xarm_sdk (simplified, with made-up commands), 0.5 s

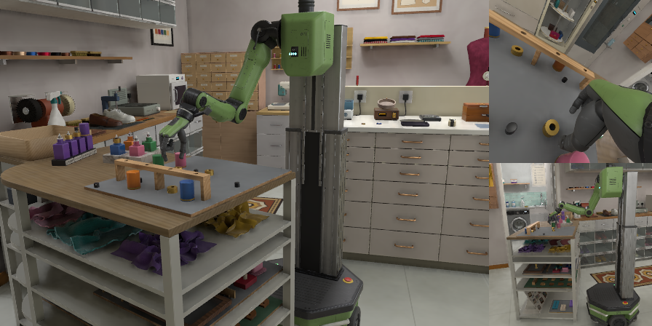R 575 -293 943, 0 -3 -100, 93 -38 1, 29, tips 15 16 124, 15 78 125, 6 43 74, -10 40 66. Base. Camera 1714 593 1260, -86 -46 -24, -47 89 -2
arm.set_servo_cartesian([575.1, -292.7, 943.4, 179.2, 1.3, 67.7])
arm.set_gripper_position(259)
arm.move_thumb(14.8, 16.2, 124.4)
arm.move_index(14.9, 77.7, 125.0)
arm.move_middle(6.2, 43.4, 74.4)
arm.move_ring(-9.8, 40.4, 66.3)
base.move(0.0, 0.0, 0.0)

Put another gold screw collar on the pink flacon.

arm.set_servo_cartesian([574.7, -284.6, 927.7, 179.4, 0.8, 68.7])
arm.move_thumb(15.0, 16.4, 124.1)
arm.move_index(14.8, 77.7, 125.0)
arm.move_middle(6.2, 43.4, 73.9)
arm.move_ring(-9.8, 39.9, 66.1)
base.move(0.1, 0.0, 0.0)
